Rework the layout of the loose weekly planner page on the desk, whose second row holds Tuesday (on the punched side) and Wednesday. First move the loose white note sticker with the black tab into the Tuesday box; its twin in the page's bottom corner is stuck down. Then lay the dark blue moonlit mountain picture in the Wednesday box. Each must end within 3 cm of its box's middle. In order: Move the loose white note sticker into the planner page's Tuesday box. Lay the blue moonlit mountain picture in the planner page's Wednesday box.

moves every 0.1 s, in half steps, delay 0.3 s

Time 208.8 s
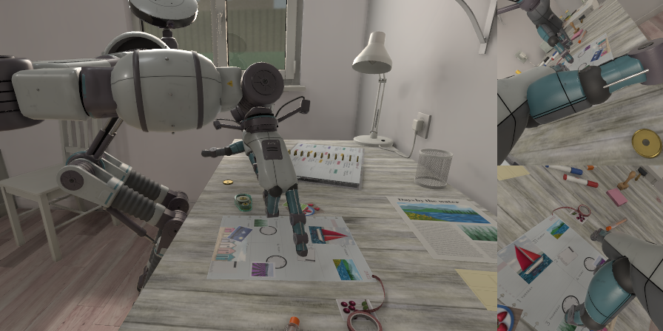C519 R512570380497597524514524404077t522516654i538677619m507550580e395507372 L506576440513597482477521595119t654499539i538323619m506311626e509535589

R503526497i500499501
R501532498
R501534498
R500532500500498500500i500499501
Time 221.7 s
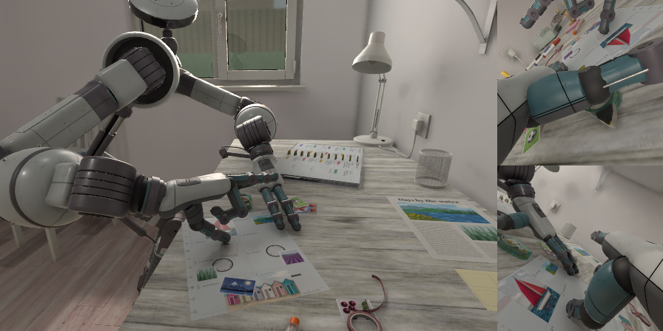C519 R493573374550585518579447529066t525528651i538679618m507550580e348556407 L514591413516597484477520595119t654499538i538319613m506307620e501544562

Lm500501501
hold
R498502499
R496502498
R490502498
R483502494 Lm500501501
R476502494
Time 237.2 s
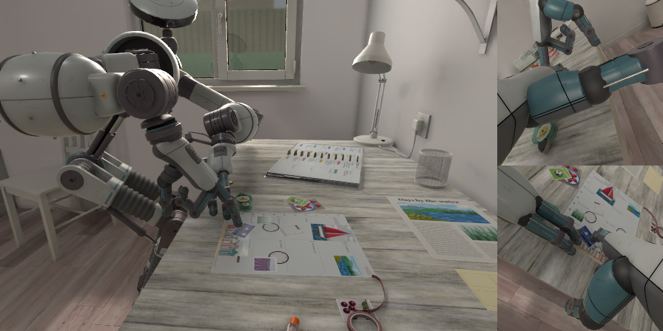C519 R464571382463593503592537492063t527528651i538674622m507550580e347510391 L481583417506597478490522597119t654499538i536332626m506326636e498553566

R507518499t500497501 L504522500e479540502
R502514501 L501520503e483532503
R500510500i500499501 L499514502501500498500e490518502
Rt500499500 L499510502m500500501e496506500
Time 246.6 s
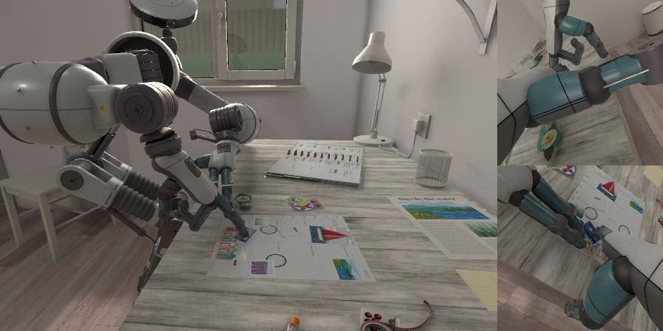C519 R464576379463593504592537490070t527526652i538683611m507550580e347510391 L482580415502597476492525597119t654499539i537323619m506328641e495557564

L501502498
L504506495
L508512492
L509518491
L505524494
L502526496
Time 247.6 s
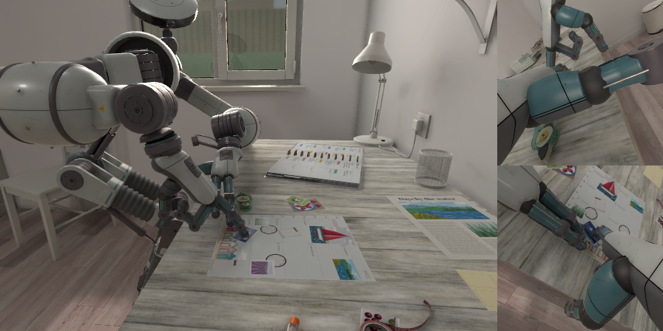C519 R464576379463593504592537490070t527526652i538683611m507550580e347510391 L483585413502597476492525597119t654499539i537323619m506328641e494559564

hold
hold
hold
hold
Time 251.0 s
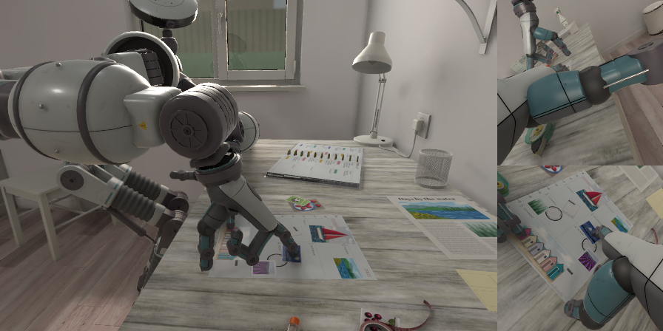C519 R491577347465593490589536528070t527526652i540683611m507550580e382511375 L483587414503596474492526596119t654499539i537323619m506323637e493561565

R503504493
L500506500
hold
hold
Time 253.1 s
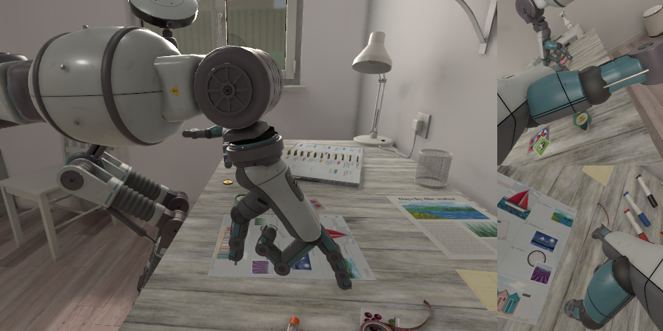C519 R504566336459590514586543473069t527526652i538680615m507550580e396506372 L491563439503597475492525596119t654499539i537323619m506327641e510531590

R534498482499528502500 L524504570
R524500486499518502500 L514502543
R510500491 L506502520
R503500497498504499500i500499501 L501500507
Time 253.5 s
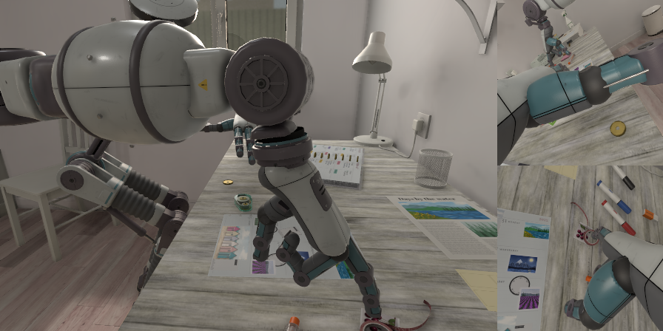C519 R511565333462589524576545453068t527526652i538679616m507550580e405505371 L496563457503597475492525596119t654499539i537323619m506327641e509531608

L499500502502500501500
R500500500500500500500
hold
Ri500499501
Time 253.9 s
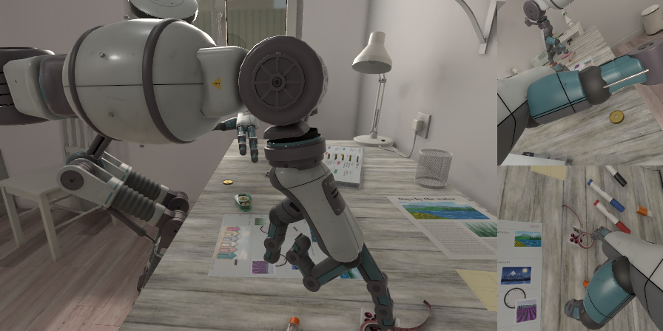C519 R513565332463589526573545449068t527526652i538678616m507550580e406504371 L497563460502597475492525597119t654499539i537323619m506327641e509531611

R508500501 L502500501
R520500504 L500500500
R543502511i500499501e538506497
R570504516
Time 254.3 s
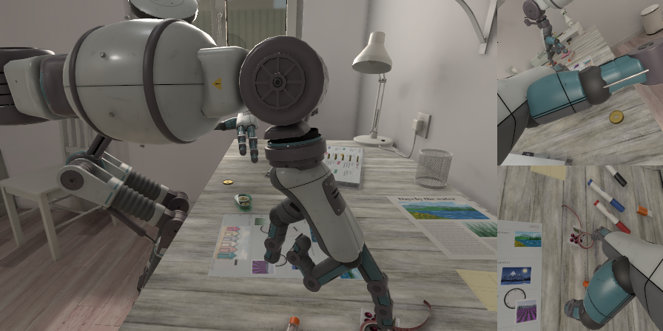C519 R513565332462589526573546449067t527526652i538677617m507550580e407504371 L497563460502597476492524597119t654499539i537323619m506327641e509531611

R586510519
R586518519i500499501 L502500501
R563526515
R535528509 Le499492502
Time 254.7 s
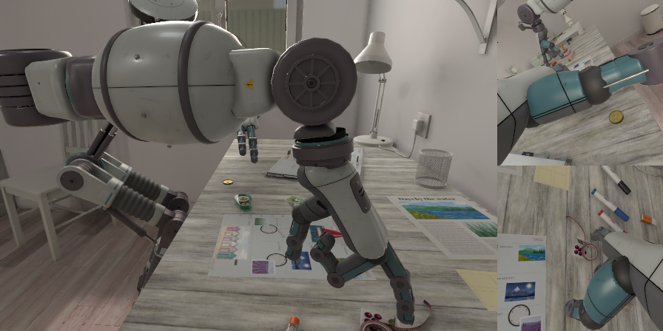C519 R526566334462589526573546450067t527526652i538676618m507550580e418505371 L497563459502597476492524597119t654499539i537323619m506327641e509531611

R510526502
R500514504i500499501
R494506513 L498502499
R491500525
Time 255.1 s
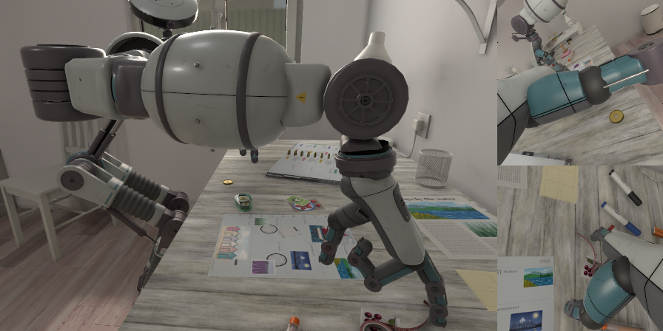C519 R534571336462589526573546450067t527526652i538676619m507550580e427503371 L497563460502597476492524597119t654499539i537323619m506327641e509530611

R486500531
R483498534i500499501
R481498533 L500498500
R481500529
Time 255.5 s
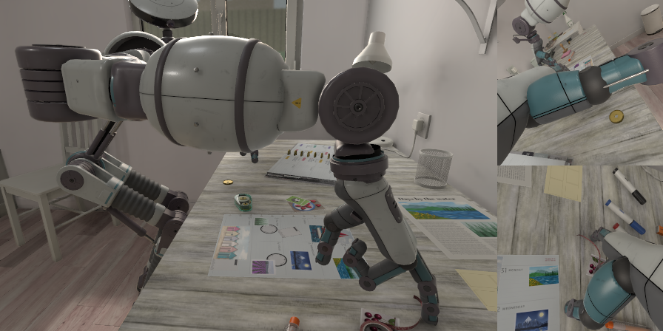C519 R533572341462589525573545449066t527526652i538675619m507550580e423504371 L497563460502597476492524597119t654499539i537323619m506327641e509530611

R487500520
Ri500499501
R502490501
R506476496
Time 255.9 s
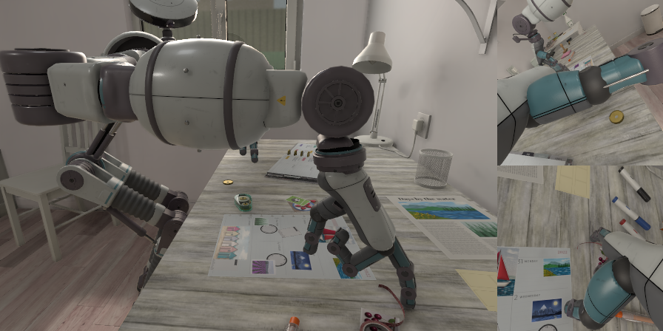C519 R529572346463589525573545449066t527526652i538674620m507550580e418505371 L497563460502597476492524597119t654499539i537323619m506327641e509530611

R506460496i500499501
R503454499
R500458500
R500470500i500499501
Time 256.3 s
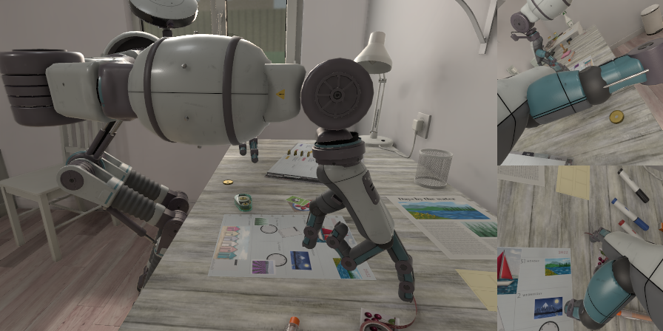C519 R530568346462589526573545449065t527526652i538673621m507550580e418505371 L497563460502597476492524597119t654499539i537323619m506327641e509530611

R500482500
hold
Ri500499501
hold
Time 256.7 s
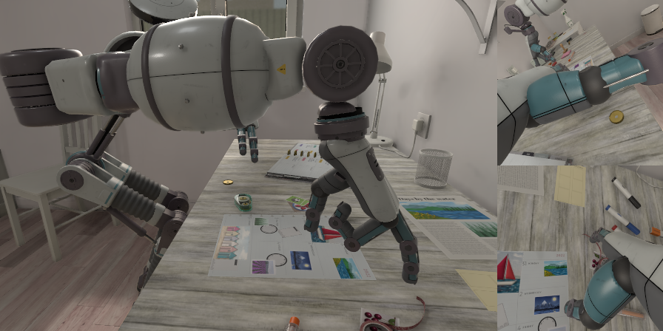C519 R530561346463589526573545449065t527526652i537672622m507550580e419505371 L497563460502597476492524597119t654499539i537323619m506327641e509530611

hold
Ri500499501
hold
hold
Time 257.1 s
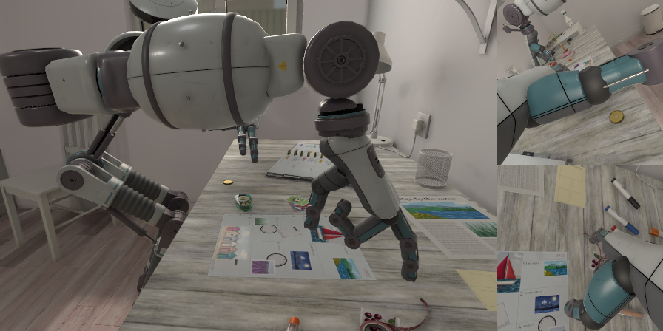C519 R530561346462589526573545449064t527526652i537671623m507550580e419505371 L497563460502597476492524597119t654499539i537323619m506327641e509530611

Ri500499501
R498500499t499494501i500500501
R494502495
R485506489t499495501i500501500
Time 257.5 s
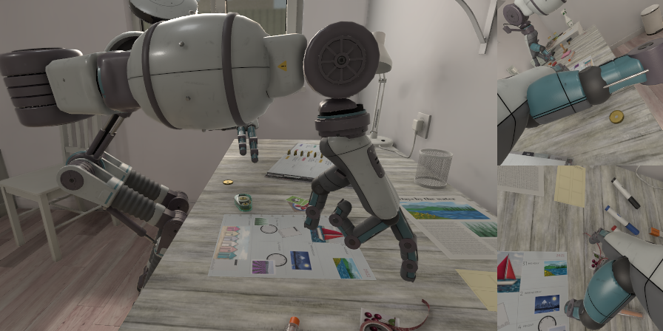C519 R530561346462589526573545449064t527526652i537670624m507550580e419505371 L497563460502597476492524597119t654499539i537323619m506327641e509530611

R470514478t499496501i500502499e472498499
R457518470t499496501i500503498
R448522464t499496501i500503498
R452520465t500496501i500503498
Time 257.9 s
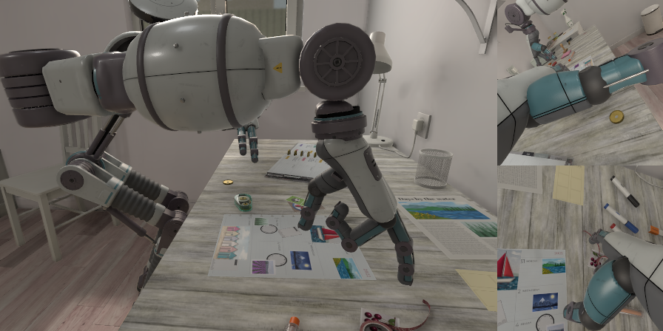C519 R527562344462589525573545449071t526519653i537672624m507550580e416505371 L497563460502597476492524597119t654499539i537323619m506327641e509530611

R466516474i500503497
R481508485t500499500
R494502495
hold
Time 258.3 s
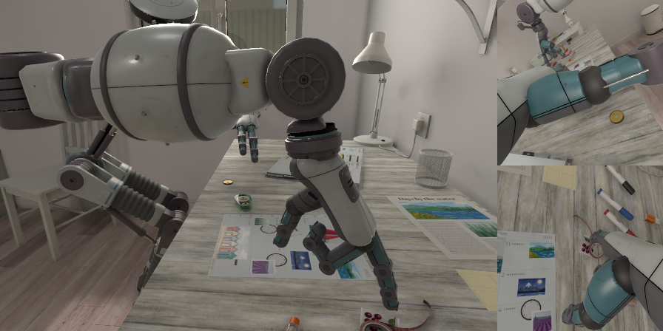C519 R518566337462589526573545449079t525514654i537676621m507550580e409506371 L497563460502597476492524597119t654499539i537323619m506327641e509530611

R500500500
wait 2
R500502500
R501506498
R502510496
R503516497
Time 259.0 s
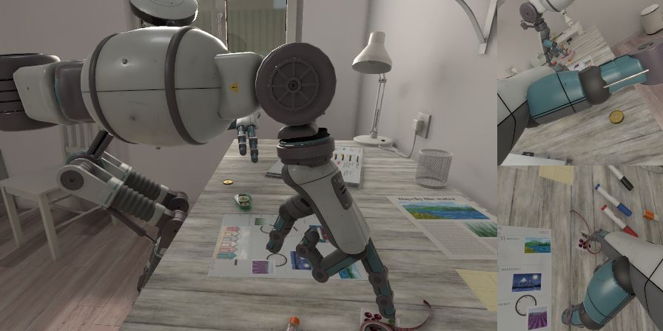C519 R517566337462589526573545449079t525514654i537677619m507550580e409507371 L497563460502597476492524597119t654499539i537323619m506327641e509530611

R503520499
R500520500
R500514500
hold
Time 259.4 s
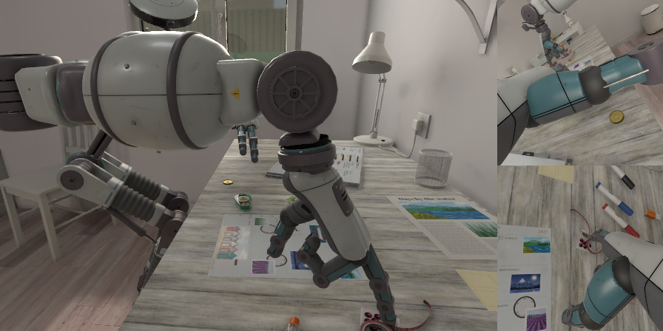C519 R517569336462589526573546450079t525514654i537677619m507550580e409507371 L497563460502597476492524597119t654499539i537323619m506327641e509530611

R496502498500496500500
R493500497500490500500
R486502492500482500500
R483500490500474500500i501500501
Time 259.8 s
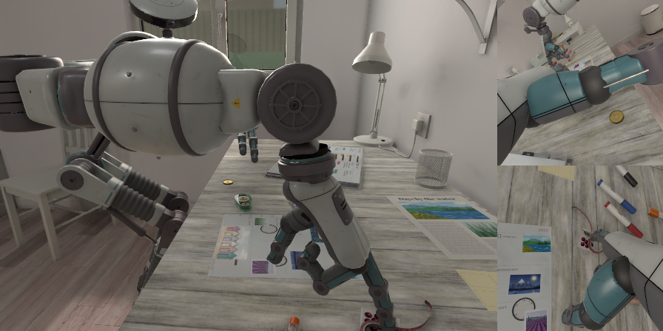C519 R517571336462589525574545450079t525514654i537677619m507550580e409507371 L497563460502597476492524597119t654499539i537323619m506327641e509530611

R480500487500468500500i501499502e489494500
R480500487500466500500i501498503
R482502487502468501500i500499500
R485500489501472503500i500504495
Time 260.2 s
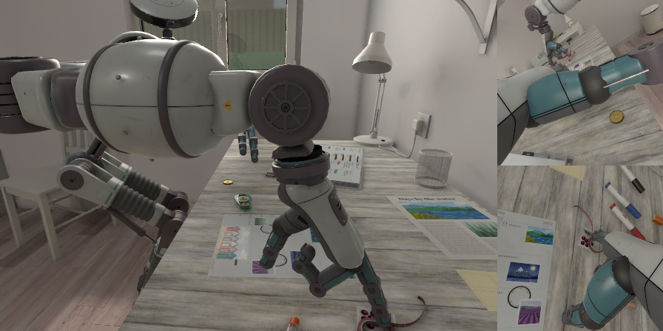C519 R514571334459589518581545463079t525514654i538678619m507550580e407507371 L497563460502597476492524597119t654499539i537323619m506327641e509530611

R491502491499478502500
R494502493499486502500i500504495
R497496497i500504494
R501488498i500501499
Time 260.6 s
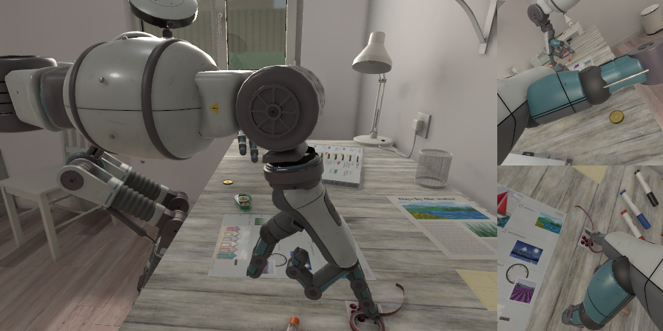C519 R511571331456589510587545480080t525514654i538680617m507550580e406507371 L497563460502597476492524597119t654499539i537323619m506327641e509530611

R500472500
R499452502i500499501
R488434508i500498502
R475424517i500497503
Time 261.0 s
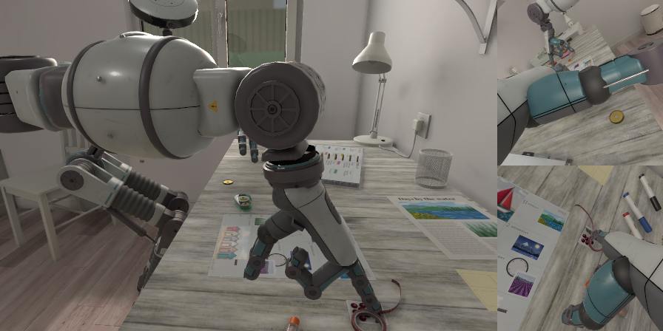C519 R510569331455589509587546482081t525514654i538682614m507550580e407507371 L497563460502597476492524597119t654499539i537323619m506327641e509530611

R457424529i500497504e457500503
R446428537e446500504
R440444541e442504507
R443464540e441510509
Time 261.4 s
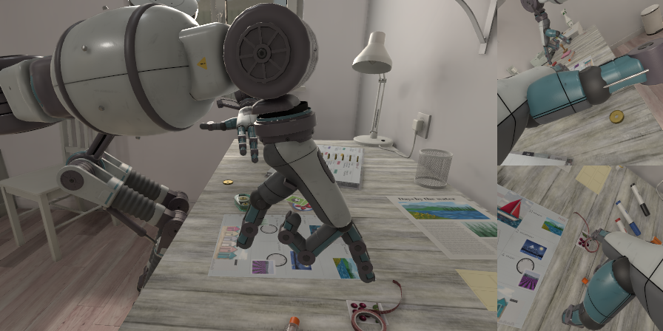C519 R506555334456589508587545482080t525514654i538678618m507550580e402508371 L497563460502597476492524597119t654499539i537323619m506327641e509530611

R453484532e456508506
R471496520e471504507
R486500511e486502502
Re496500500
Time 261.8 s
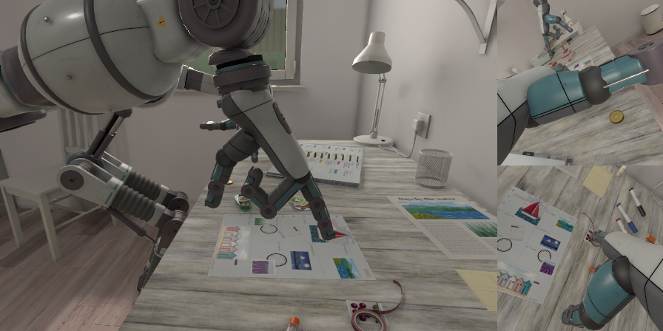C519 R495546341456589508588545482079t525514654i538677620m507550580e390509373 L497563460502597476492524597119t654499539i537323619m506327641e509530611

hold
hold
hold
hold
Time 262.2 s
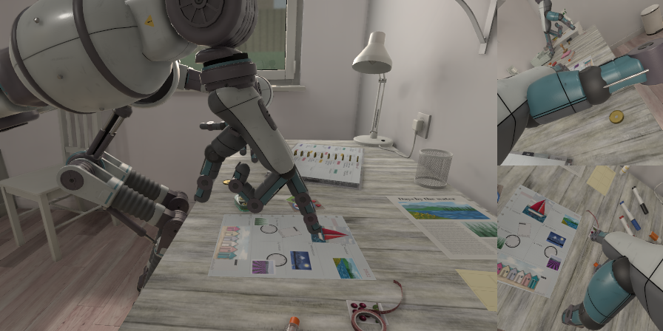C519 R493546343455589509587545482079t525514654i538677620m507550580e389509374 L497563460502597476492524597119t654499539i537323619m506327641e509530611

R500500500
hold
hold
hold
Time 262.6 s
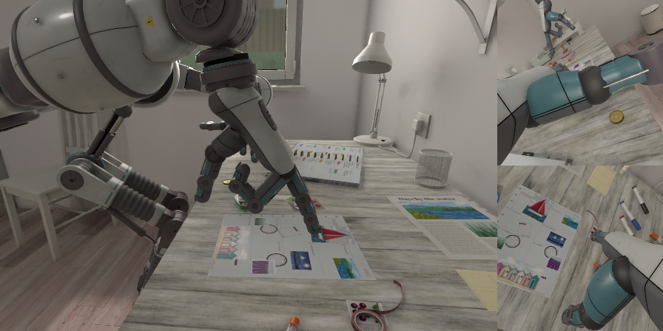C519 R493546343455589509587546482079t525514654i538677620m507550580e389509373 L497563460502597476492524597119t654499539i537323619m506327641e509530611

hold
hold
hold
hold
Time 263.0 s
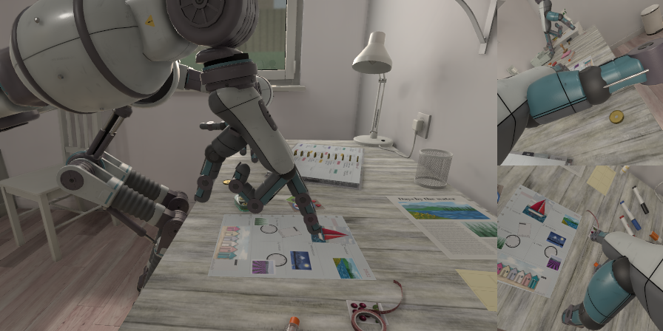C519 R493546343455589509587546482079t525514654i538677620m507550580e389509373 L497563460502597476492524597119t654499539i537323619m506327641e509530611

done
